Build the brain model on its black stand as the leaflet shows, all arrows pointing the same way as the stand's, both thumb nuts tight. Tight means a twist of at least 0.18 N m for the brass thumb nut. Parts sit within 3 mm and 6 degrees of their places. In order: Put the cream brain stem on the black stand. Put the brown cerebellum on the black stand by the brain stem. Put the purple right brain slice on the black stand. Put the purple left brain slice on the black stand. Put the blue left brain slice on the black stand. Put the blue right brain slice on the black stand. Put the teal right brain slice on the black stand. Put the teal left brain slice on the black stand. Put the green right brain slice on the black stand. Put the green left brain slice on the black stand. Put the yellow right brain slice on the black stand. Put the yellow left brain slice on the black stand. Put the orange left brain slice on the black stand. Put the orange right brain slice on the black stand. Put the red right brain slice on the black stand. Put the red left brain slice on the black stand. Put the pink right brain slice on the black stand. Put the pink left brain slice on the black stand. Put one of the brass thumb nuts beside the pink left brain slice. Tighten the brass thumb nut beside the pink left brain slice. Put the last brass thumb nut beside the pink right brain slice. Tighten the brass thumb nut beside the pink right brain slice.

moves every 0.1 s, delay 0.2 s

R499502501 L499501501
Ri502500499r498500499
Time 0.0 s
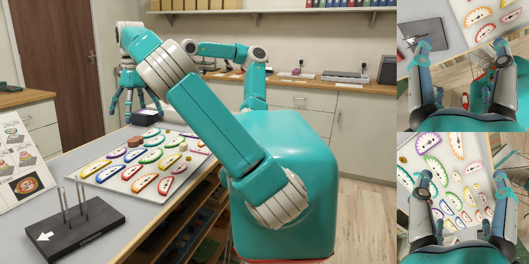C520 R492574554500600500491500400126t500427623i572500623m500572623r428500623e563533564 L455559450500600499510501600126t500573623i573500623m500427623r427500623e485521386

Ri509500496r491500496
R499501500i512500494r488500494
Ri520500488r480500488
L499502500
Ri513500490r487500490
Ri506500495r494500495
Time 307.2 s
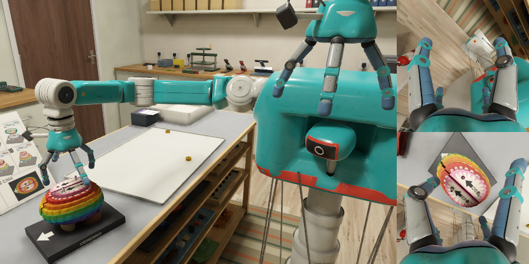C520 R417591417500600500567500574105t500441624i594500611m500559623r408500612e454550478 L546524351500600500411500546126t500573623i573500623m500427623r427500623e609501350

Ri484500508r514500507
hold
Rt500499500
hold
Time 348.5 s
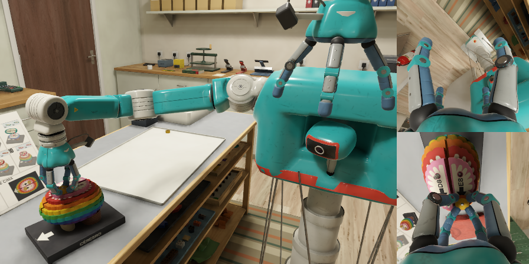C520 R413599410500600500485500401021t500481622i518500623m500515621r485500621e454559469 L546524350500600500411500546126t500573623i573500623m500427623r427500623e609501350

Rt500499500i500500499
R499500501500498500500t500501500
R499500501500482500500t500502500m500499499
R499500501500462500500
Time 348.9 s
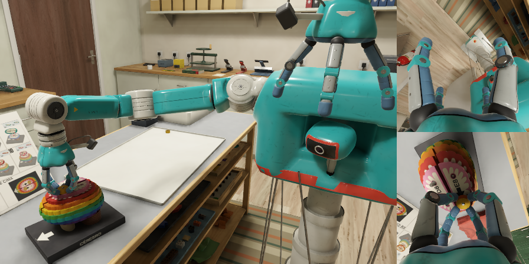C520 R413598410500600500470500405026t500479621i521500622m500518622r483500621e454559469 L546524350500600500411500546126t500573623i573500623m500427623r427500623e609501350

R499499501500450499500m500498499
R499498501500447499500t500497502i502500501m500503501r497500502
R498499501499447500500t500505503m500504502r500500503
R498500502499447500500t500506502i503500501r500500502e500499503
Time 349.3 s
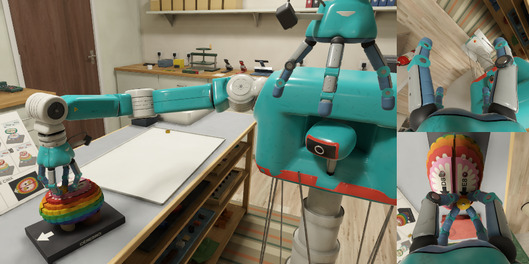C520 R413598410500600500517500401024t500481621i521500622m500518621r482500621e454558469 L546524350500600500411500546126t500573623i573500623m500427623r427500623e609501350

R499501502500447499500t500503501r503500501
R499502501500450499500t500503500r505500500
R499501500500481500500t500511494i485500494m500484493r515500493
R499500501500520501500t500523485i467500480m500467479r531500478
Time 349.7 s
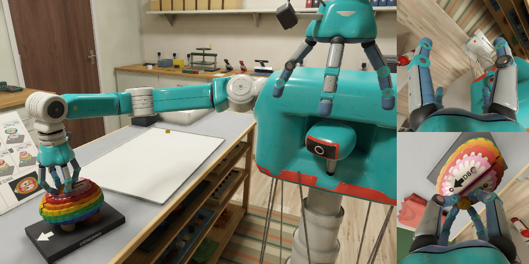C520 R413598411500600500582500443025t500484624i523500623m500522623r482500623e454557469 L546524351500600500411500546126t500573623i573500623m500427623r427500623e609501350

R499500501500542500500t500529477i460500468m500460467r539500464
R500499501500549500500t500525481i468500476m500464473r534500471
R501499501500550500500t500526480i464500471m500461468r534500470
R502499500500549500500t500527478i461500466m500458462r535500467
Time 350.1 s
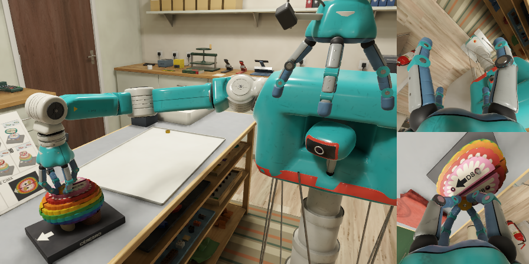C520 R412599411500600500576500435019t500488621i518500621m500520622r487500621e454557469 L546524350500600500411500546126t500573623i573500623m500427623r427500623e609501350

R502499499500550500500
R501499498499550500500r535500468e501506499
R501499497499543501500
R500498497500533501500
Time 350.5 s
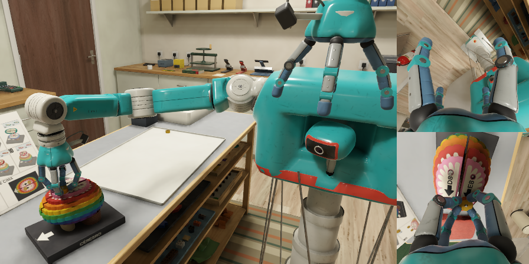C520 R412599412501600501514501401018t500489621i519500621m500520622r488500620e454558469 L546524351500600500411500546126t500573623i573500623m500427623r427500623e609501350

R500498496500523500500e501505495
R499499496499515500500e502511494
R499499496499508500500t500526479i460501465m501458463r534501469e502509495
Ri460501465m501457461r533501470
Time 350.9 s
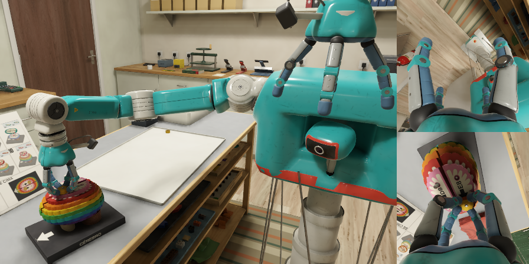C520 R413599412501600501466501406018t500489621i519500621m500520622r489500620e454560469 L546524351500600500411500546126t500573623i573500623m500427623r427500623e609501350

hold
hold
Rt500518488i470501480m501468478r524501483
R499498496t500505498i492500497m500491497r507500497
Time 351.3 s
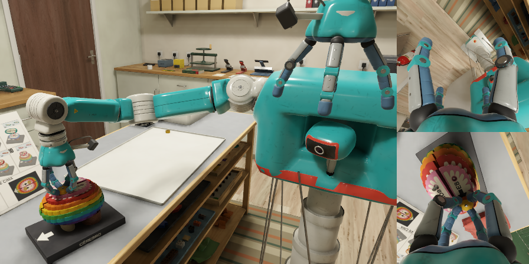C520 R413599412501600501460501408017t500489621i519500621m500520622r489500620e455563468 L546524351500600500411500546126t500573623i573500623m500427623r427500623e609501350

Rt500499500i501500500m500501500r499500500
Rt500498500i502500500m500502500r498500500
Rt500498499i502500500m500503500r497500499
Rt500495499i504500500m500505500r494500500
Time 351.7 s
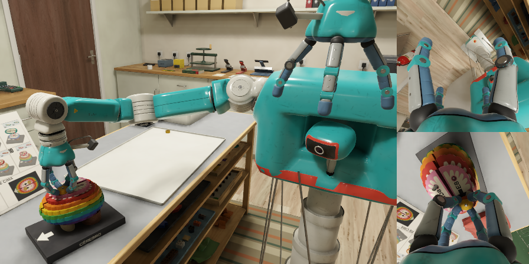C520 R413598412501600501460501408020t500487622i521500622m500521623r487500621e455563468 L546524351500600500411500546126t500573623i573500623m500427623r427500623e609501350

Rt500492500i506500501m500504501r491500501
Rt500491500m500501500r491500502
R499500501500501500500t500493501i501500501r494500502
Rt500497501i498500500m500499500
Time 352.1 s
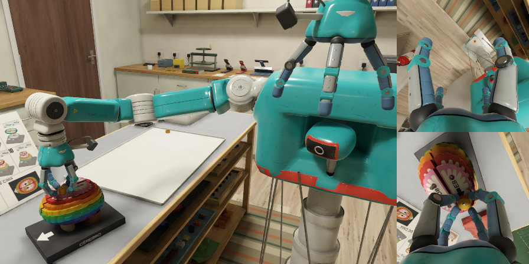C520 R413598411501600500460500408031t500481622i525500622m500525623r482500621e455562467 L546524351500600500411500546126t500573623i573500623m500427623r427500623e609501350

Rt500497501i500500501m500503500r496500501
Ri501500500
hold
Rr498500500
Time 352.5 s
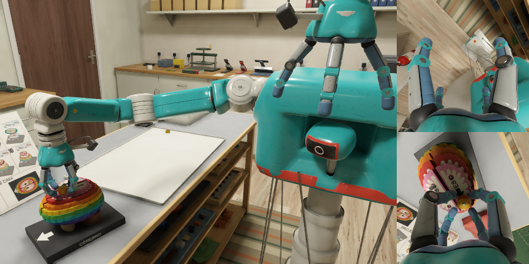C520 R413598411500600500459500409039t500474623i526500623m500525623r475500623e455563467 L546524350500600500411500546126t500573623i573500623m500427623r427500623e609501350

hold
hold
R499492501
R499484501
R499483500
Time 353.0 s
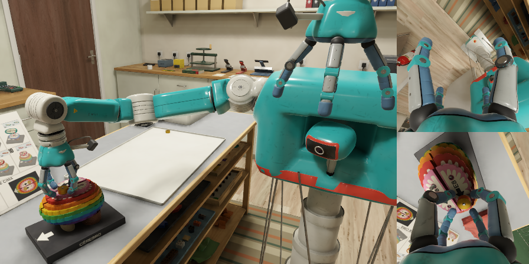C520 R413598411501600500459501409042t500473623i527500623m500528623r473500623e455563467 L546524351500600500411500546126t500573623i573500623m500427623r427500623e609501350

R499487500
R499493501
R499497501
hold
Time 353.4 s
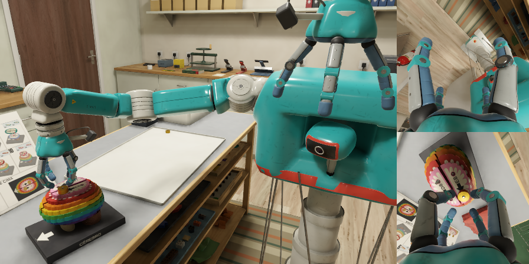C520 R413591411500600500459501409042t500473623i527500623m500528623r472500623e454560466 L546524350500600500411500546126t500573623i573500623m500427623r427500623e609501350

hold
B499500500
B493500500
B482500500
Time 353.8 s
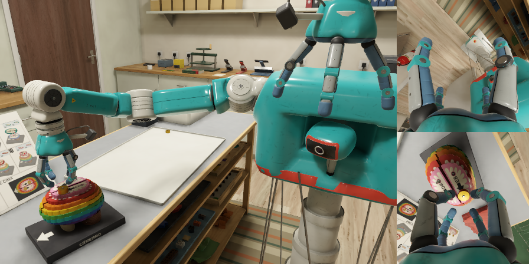C520 R413591411500600500459501409042t500473623i527500623m500528623r472500623e454559466 L546524350500600500411500546126t500573623i573500623m500427623r427500623e609501350

B469500499
B457501496
B448501495
B442501496
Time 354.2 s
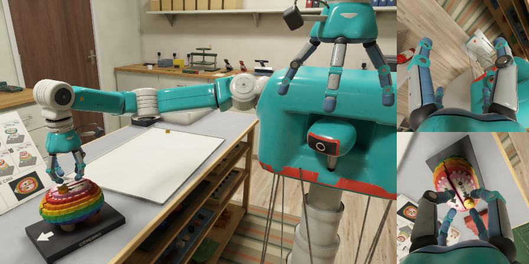C520 R417591418500600501460501408042t500473623i527500623m500528623r472500623e457559472 L551524359500600500411500545126t500573623i573500623m500427623r427500623e613501357

B438501497
B438501497
B442501498
B448501498
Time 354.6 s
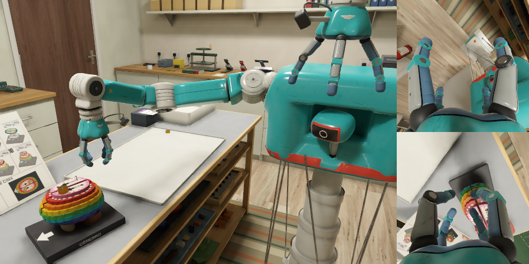C520 R429591441500600500460501409042t500473623i527500623m500528623r472500623e469559495 L563524382500600500411500546126t500573623i573500623m500427623r427500623e624501379

B457501498
B468501499
B481501499
hold
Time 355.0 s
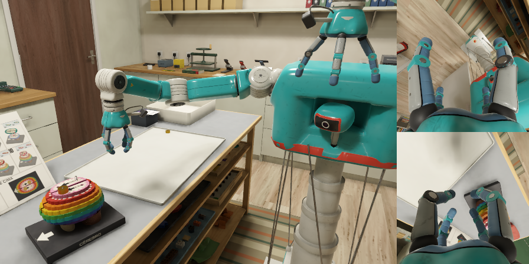C520 R439591460500600500459500409042t500473623i527500623m500528623r472500623e479559514 L572524401500600500411500546126t500573623i573500623m500427623r427500623e634501398

hold
hold
hold
hold
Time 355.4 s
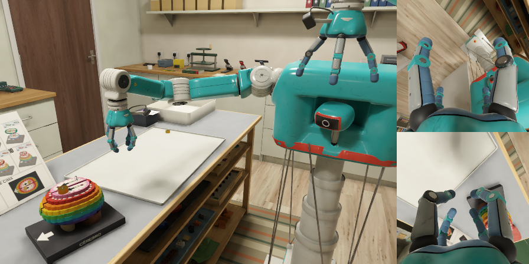C520 R440591463500600501459501409042t500473623i527500623m500528623r472500623e481559519 L573524403500600500411500546126t500573623i573500623m500427623r427500623e636501403

hold
R498501500
hold
hold
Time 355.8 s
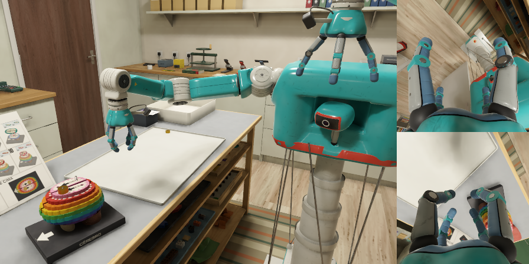C520 R440591463500600500459501409042t500473623i527500623m500528623r472500623e481559519 L573524403500600500411500546126t500573623i573500623m500427623r427500623e636501403

hold
R500500512t500503499i497500499m500497499r504500499e501505510 B500500500
R501500525t500511496i485500494m500485494r516500494e502507523
R503501541t500504499i494500499m500495499r506500498e503506537
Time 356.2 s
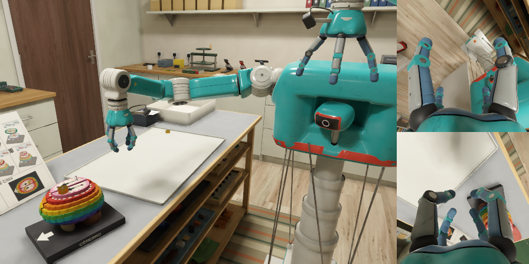C520 R440591464500600500459500409042t500473623i527500623m500528623r472500623e481559519 L573524403500600500411500546126t500573623i573500623m500427623r427500623e636501403

R504501551t500512495i483500493m500483493r517500492e506501549
R505502556t500495502i506500503m500506503r493500503e509490557
R505503557e512489555
R506505558e517497552
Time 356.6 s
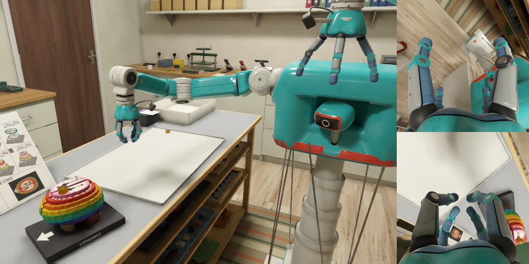C520 R442592482500600500459500409021t500482620i515500619m500516619r485500618e483561534 L573524403500600500411500546126t500573623i573500623m500427623r427500623e636501403

R506508560i506500502e521506549
R505510562501499500500m500502501e523512544
R505511563e525504544
R505512563e528490546
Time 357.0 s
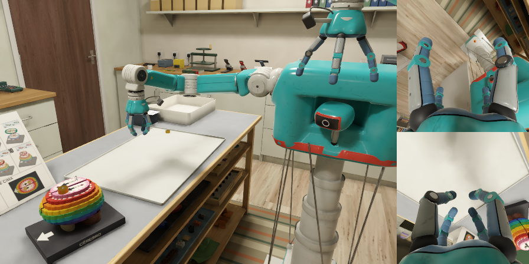C520 R446594508500600500459500409036t500475623i524500623m500525623r476500623e491560557 L573524403500600500411500546126t500573623i573500623m500427623r427500623e636501403

R505512562e530485544
R505514561500500499500e531493538
R505515561
R504515562
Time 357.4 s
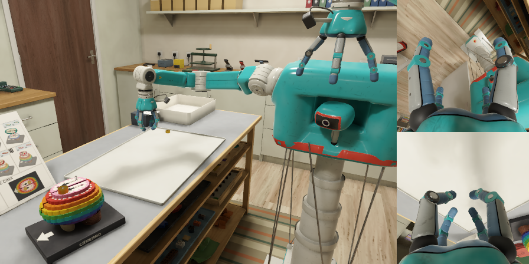C520 R450599535500600500459500409037t500475623i525500623m500525623r475500623e504559575 L573524403500600500411500546126t500573623i573500623m500427623r427500623e636501403

R505516563
R505516562e529510520
R505516562e527509517
R505516561e524505515
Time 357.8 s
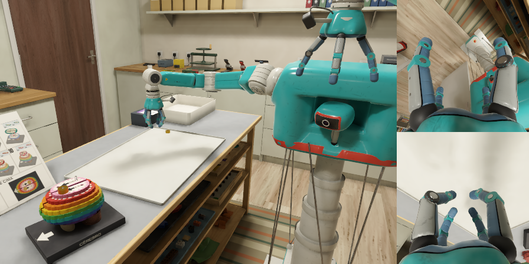C520 R454606561500600500459500409037t500475623i525500623m500525623r475500623e517562586 L573524403500600500411500546126t500573623i573500623m500427623r427500623e636501403

R505515562
R504515562
R504516562
R504515557
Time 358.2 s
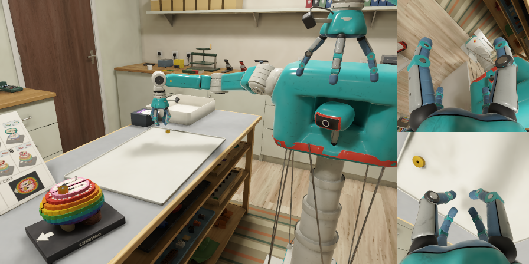C520 R458612587501600500459500409037t500475623i525500623m500525623r475500623e526565591 L573524403500600500411500546126t500573623i573500623m500427623r427500623e636501403

R504513552
R503510540
R501508527
R499505514
